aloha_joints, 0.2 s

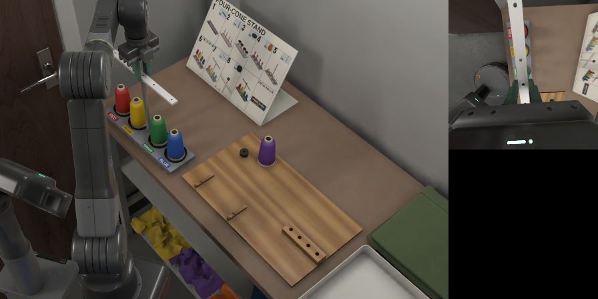R joints -17 33 64 0 83 -42, 603 98 268, 1 0 -100, 86 -51 1, 20. Torso joints 418. Base. Camera -595 -490 1469, 63 18 -76, 28 -96 1
[-0.297, 0.578, 1.113, -0.001, 1.443, -0.734, 0.19, 0.418, 0.000, 0.000, 0.000]

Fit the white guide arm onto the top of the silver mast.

[-0.297, 0.584, 1.127, -0.001, 1.424, -0.733, 0.13, 0.418, 0.000, 0.000, 0.000]
